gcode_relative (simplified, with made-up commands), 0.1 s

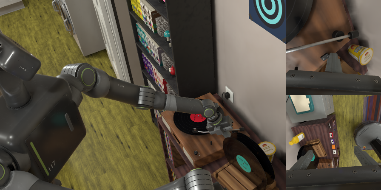R 625 24 418, 0 25 -97, -72 -67 -17, 110. L 530 589 100, 45 7 -89, 88 15 46, 0. Camera 854 -541 1426, -42 64 -65, 89 42 -17

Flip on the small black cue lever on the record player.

T2 G91 G1 X-0.6 Y-0.8 Z1.0 A0.0 B0.0 C0.0 S0.2
